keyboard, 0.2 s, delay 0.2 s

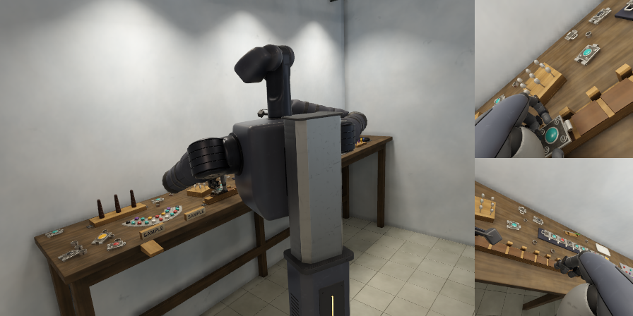R 138 280 1439, 0 100 0, -37 0 93, 96, tips 15 -12 123, 21 106 124, 4 106 125, -13 107 122, -28 104 102. L -130 484 1436, -1 100 0, 69 1 -72, 23, tips 17 -21 106, 17 -73 107, 6 -45 63, -10 -42 56, -22 -41 51. Base. Camera 521, -2 22 98, 100 9 0

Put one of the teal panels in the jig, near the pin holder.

L> f4 s1 x15
